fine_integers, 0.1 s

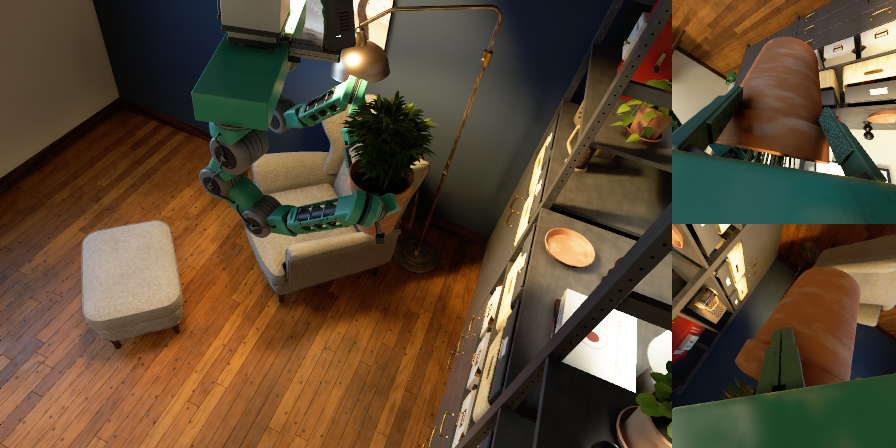R 432 -233 1430, 36 67 -64, -78 -16 -61, 0. L 359 -72 1436, 32 -55 -77, 87 49 2, 104. Base. Camera 290 -1215 2413, 0 67 -74, 99 11 10
43173,-23259,143035,-19053,12324,843,0,35881,-7164,143608,12762,21546,-4301,10393,0,0,0

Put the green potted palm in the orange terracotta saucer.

43047,-22115,143569,-18970,11987,1074,0,36247,-8310,144692,12325,21098,-4650,10000,5968,-583,267
